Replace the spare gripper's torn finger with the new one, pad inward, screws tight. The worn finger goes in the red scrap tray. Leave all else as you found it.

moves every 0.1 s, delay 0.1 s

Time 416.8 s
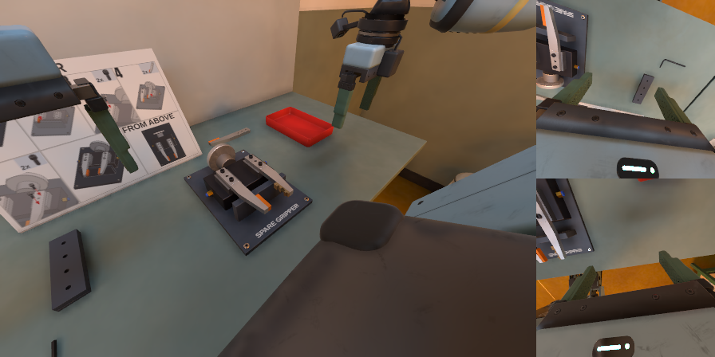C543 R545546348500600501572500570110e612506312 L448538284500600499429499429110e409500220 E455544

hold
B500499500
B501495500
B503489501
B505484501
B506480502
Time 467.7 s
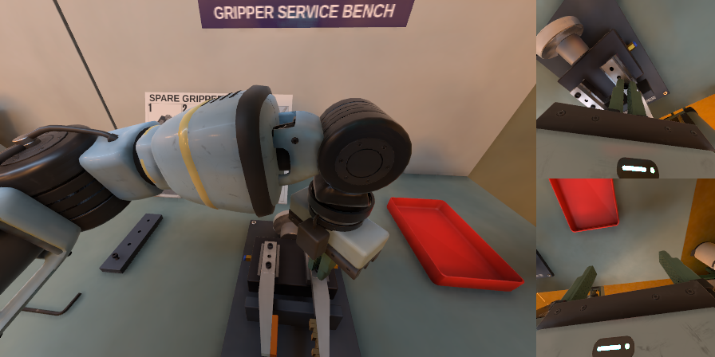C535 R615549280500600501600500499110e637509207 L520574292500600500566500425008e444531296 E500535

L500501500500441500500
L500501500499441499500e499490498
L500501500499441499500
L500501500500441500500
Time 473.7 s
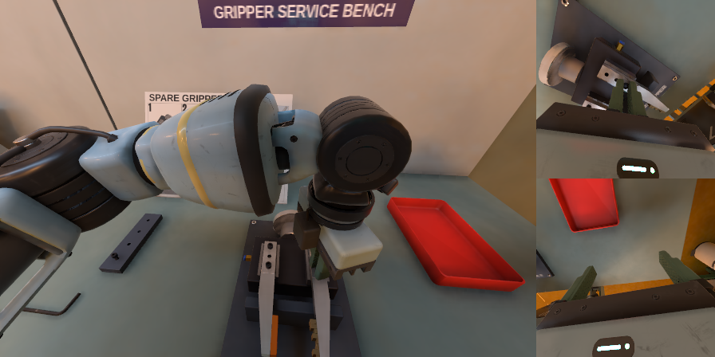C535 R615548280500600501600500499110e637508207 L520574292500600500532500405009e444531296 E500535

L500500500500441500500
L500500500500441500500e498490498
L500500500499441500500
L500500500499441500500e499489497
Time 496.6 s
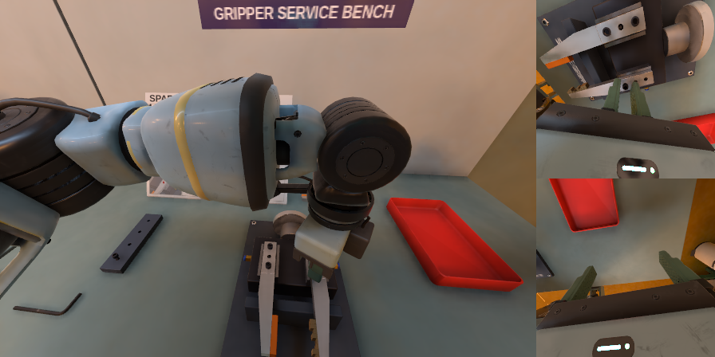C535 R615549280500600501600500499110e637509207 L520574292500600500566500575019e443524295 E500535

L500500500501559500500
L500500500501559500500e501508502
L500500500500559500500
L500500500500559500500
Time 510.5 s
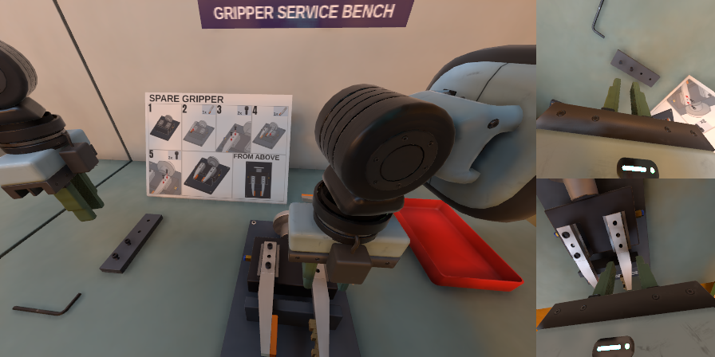C535 R519569286499600500600501491036e596517284 L422561310500600500476500597019e369529260 E500535

L499500495
hold
hold
R499507502500501499500
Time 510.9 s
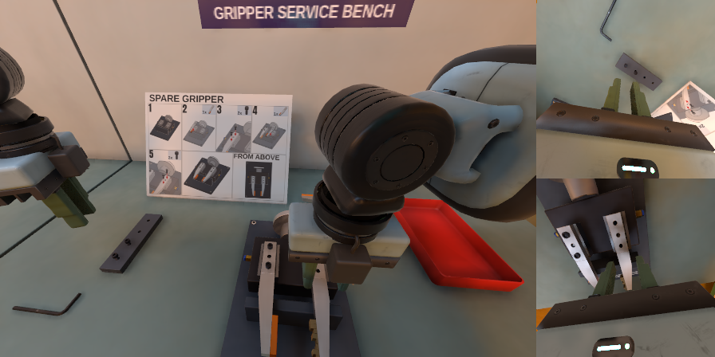C535 R519569286499600500600501491036e596517284 L422561307500600500472500596019e367529258 E500535

R499513503
R499515502500501500500
R500513501
R500507500
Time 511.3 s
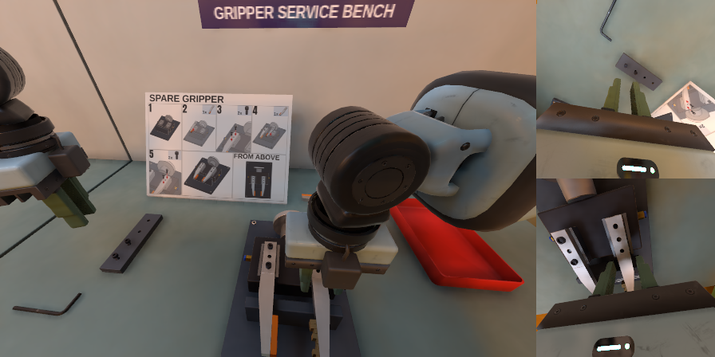C535 R519574287500600500599500490036e596519285 L422561307500600500472500596019e368529258 E500535

hold
hold
R500500500
R500501500500500500464
hold
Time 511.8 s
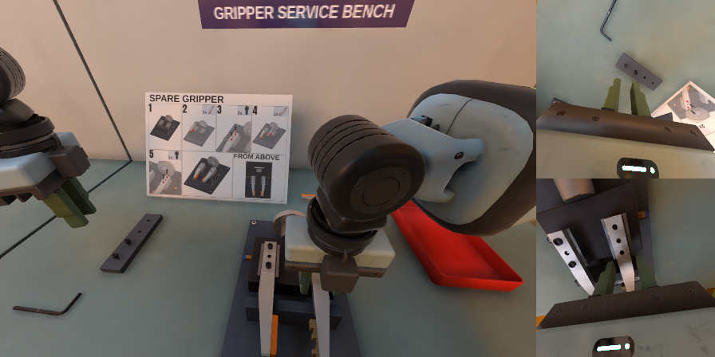C535 R519575287500600500599500490036e596520286 L422561307500600500472500596019e368529258 E500535

R500500500
hold
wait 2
R500484500
R502469501
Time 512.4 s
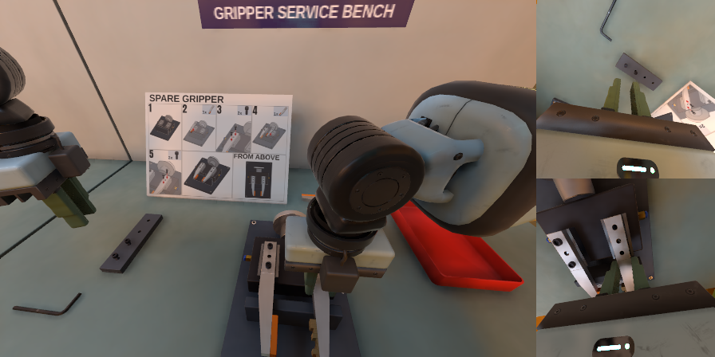C535 R519575287500600500599500490021e596521286 L422561307500600500472500596019e368529258 E500535

R512463507
R524467513
R536480518e529499483
R543492521e533507482
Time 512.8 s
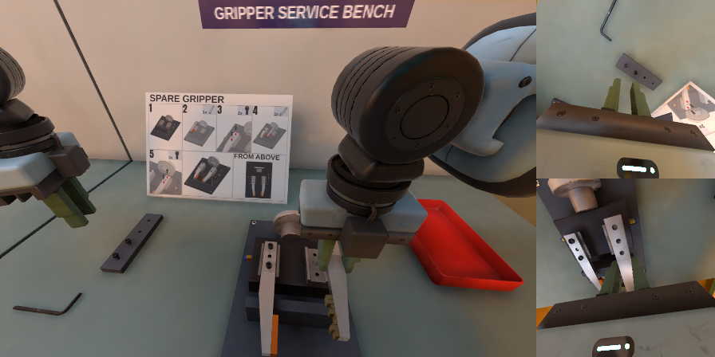C535 R524561290500600500599500490021e600516282 L422561307500600500472500596019e368529258 E500535

R546498523e533513482
R546500523e530514482
R545500522e528512481
R545499523e524511482
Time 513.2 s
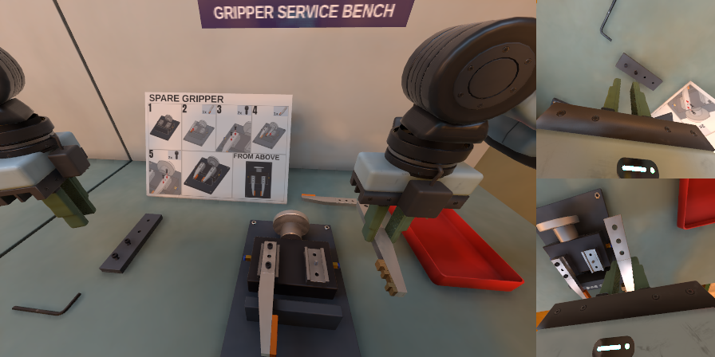C535 R544559299500600500599500490021e615520273 L422561307500600500472500596019e367529258 E500535

R546499523e521511483
R546500523e518510484
R545500523500499500500e515507485
R546500523
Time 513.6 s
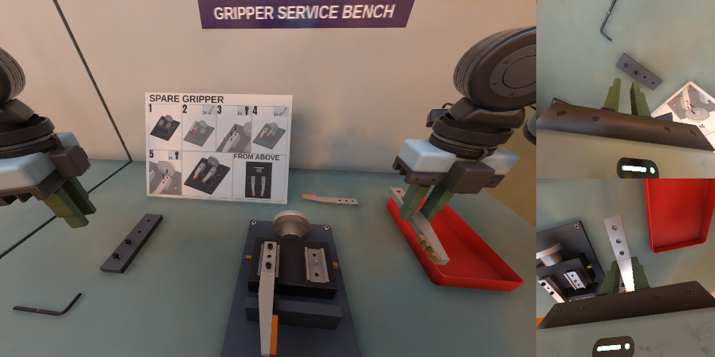C535 R564559309500600500599500490021e624525265 L422561307500600500472500596019e367529258 E500535

R546499524
R546500523
R545501523
R543506522
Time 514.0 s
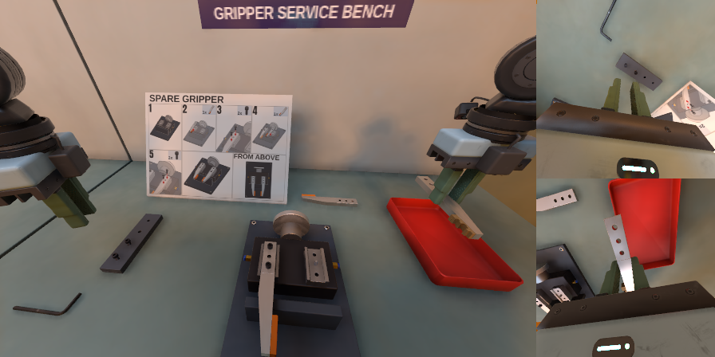C535 R585559319499600500600501490021e629529261 L422561307500600500472500596019e367529258 E500535

R534518518
R524531513e505508495
R512534507e505509495
R503528502
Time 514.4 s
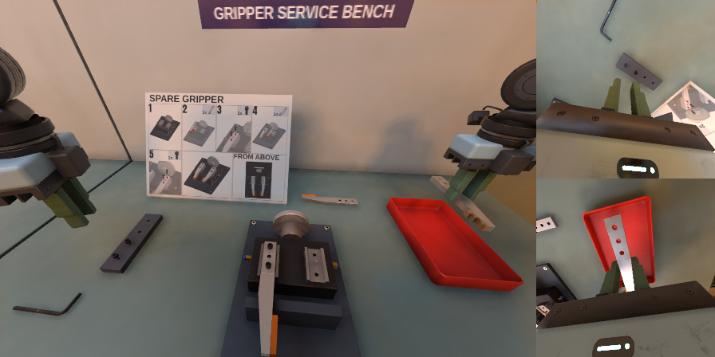C535 R601567326500600500600500490021e631532259 L422561307500600500472500596019e367529258 E500535

R499516500
R499505500
hold
hold
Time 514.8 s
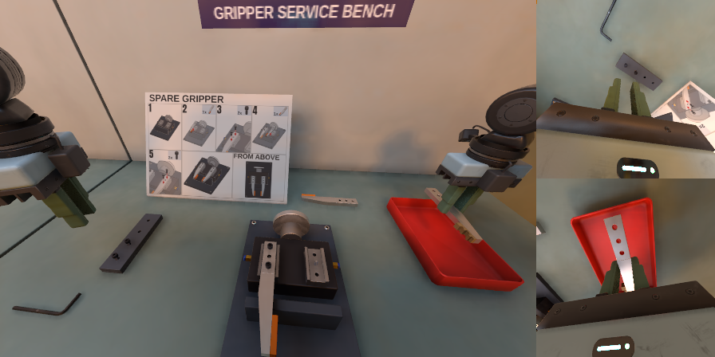C535 R602575327500600500600500490021e632535258 L422561307500600500472500596019e368529258 E500535

R495509491
R490519483500502500500
R493527486
R497531494499501501500
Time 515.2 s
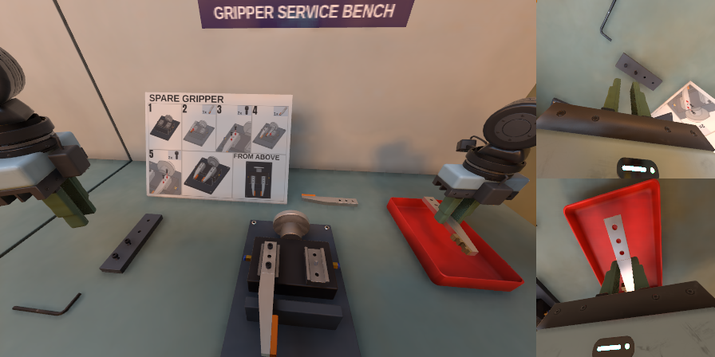C535 R599581323501600501599499489021e634537256 L422561307500600500472500596019e368529258 E500535

R499527499499500501500
R499519500
R500509500
hold
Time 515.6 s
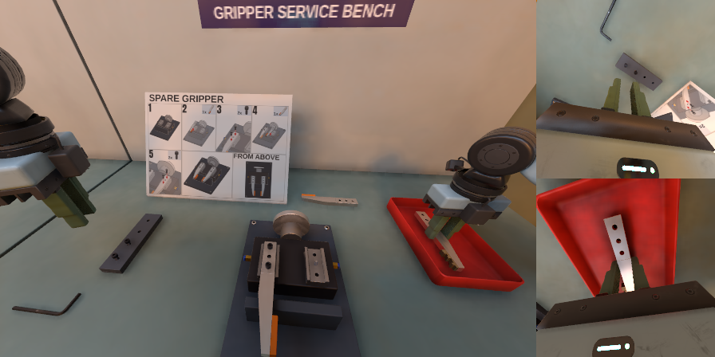C535 R598591322500600499599500488021e635541254 L422561307500600500472500596019e368529258 E500535

R500500500
hold
R500500500500500500519
hold
hold
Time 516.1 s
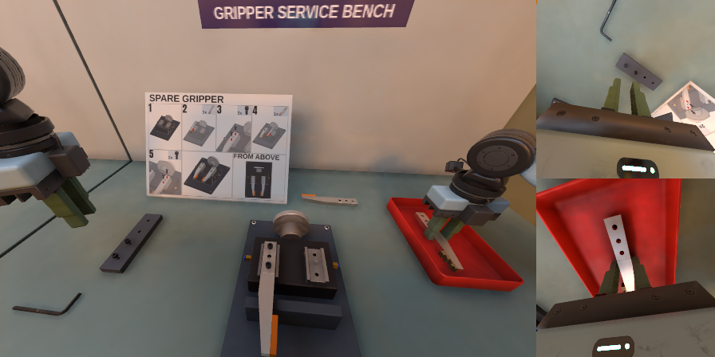C535 R599591322500600500599500488031e635541254 L422561307500600500472500596019e368529258 E500535

hold
R500497500
R500484500
R500469500e498488501
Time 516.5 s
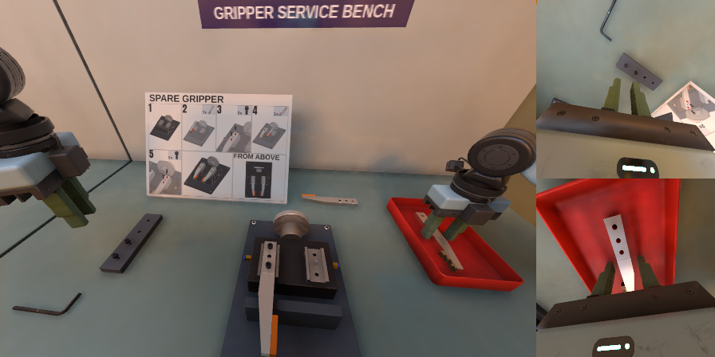C535 R599590322500600500599500488040e635541254 L422561307500600500472500596019e368529258 E500535

R500457500e496482503
R499451501500499500500
R494451505500496499500
R486455511500490499500
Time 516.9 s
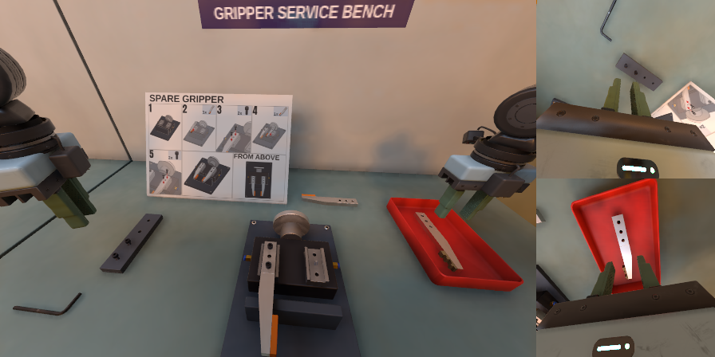C535 R598571322500600500599500490040e634535256 L422561307500600500472500596019e367529258 E500535

R474470520499482500500 L500500500
R465484528500475500500
R460494531500472499500e467490534
R459498531500471499500e465489531
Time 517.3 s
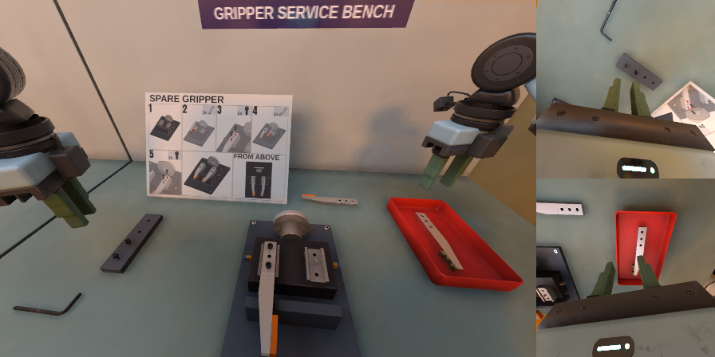C535 R586559332500600500598500520040e624529267 L422561307500600500472500596019e368529258 E500535

R459500531500471500500
R459500532500471500500
R459500532500471500500
R459501532501470500500
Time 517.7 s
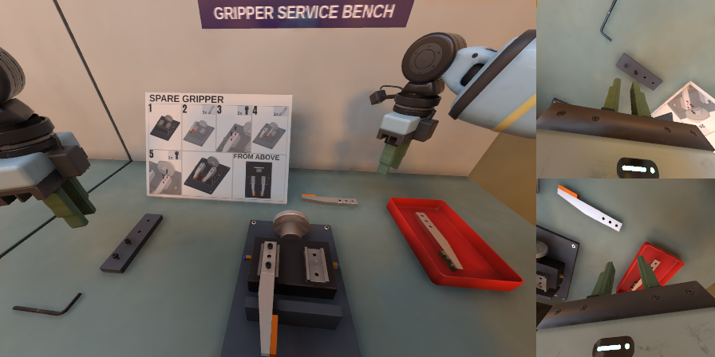C535 R568559346500600499580500560040e607526281 L422561307500600500472500596019e367529258 E500535

R459505532501468500500
R462511530501467500500
R473526521500466500500e468511513
R485539512500468500500e488516507
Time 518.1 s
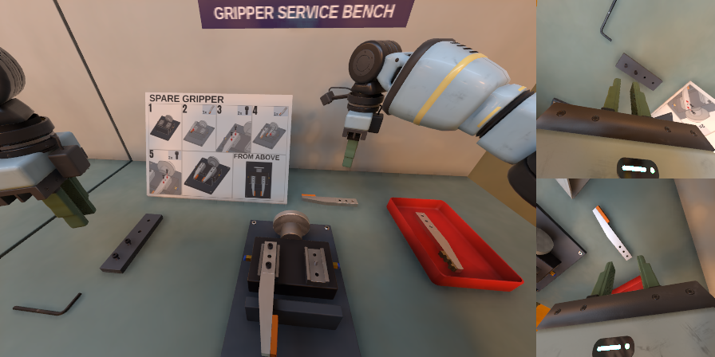C535 R551563358500600499542501591040e586526291 L422561307500600500472500596019e368529258 E500535

R495539505500474500500
R500531501501482500500
R501517500501490500500
hold
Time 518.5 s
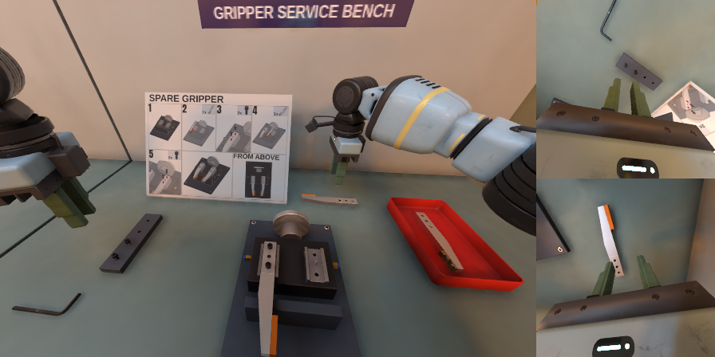C535 R549578360500600500509500600040e584533293 L422561307500600500472500596019e367529258 E500535

hold
hold
hold
R497501492500501500500
R494503484500502501500
